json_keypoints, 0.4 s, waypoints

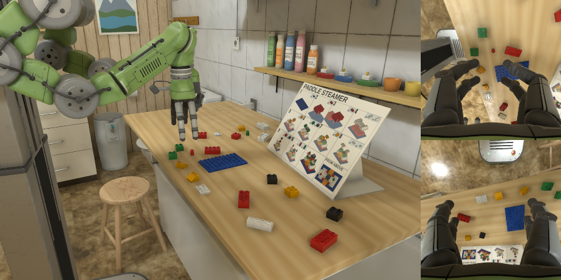R 373 -112 1061, 0 0 -100, 0 100 0, 126, tips 18 -74 147, 18 74 147, -18 74 147, -18 -74 147. L 434 128 1057, 0 0 -100, 100 -4 0, 41, tips 18 29 146, 18 -29 146, -18 -29 146, -18 29 146. Base. Camera 220 -976 1360, 24 90 -36, 96 -27 -2
{"right": {"points": [373.5, -112.4, 1180.6, 373.5, -185.3, 1060.5, 373.5, -39.2, 1060.6], "thumb": [18.4, -73.8, 146.7], "index": [18.4, 73.6, 146.7], "middle": [-18.4, 73.6, 146.7], "ring": [-18.4, -73.6, 146.7]}, "left": {"points": [434.9, 127.9, 1176.6, 465.0, 126.4, 1056.5, 403.9, 128.8, 1056.7], "thumb": [18.4, 28.7, 146.5], "index": [18.4, -28.5, 146.2], "middle": [-18.4, -28.5, 146.2], "ring": [-18.4, 28.5, 146.2]}, "base": [0.0, 0.0, 0.000]}

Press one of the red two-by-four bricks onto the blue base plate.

{"right": {"points": [372.5, -112.2, 1180.8, 372.7, -185.2, 1060.7, 372.7, -39.1, 1060.9]}, "left": {"points": [433.9, 127.9, 1177.0, 464.3, 126.2, 1056.9, 403.2, 129.1, 1057.0], "thumb": [18.4, 28.6, 146.5], "index": [18.4, -29.4, 146.9], "middle": [-18.4, -29.4, 146.9], "ring": [-18.4, 29.4, 146.9]}, "base": [59.4, 5.6, 0.018]}
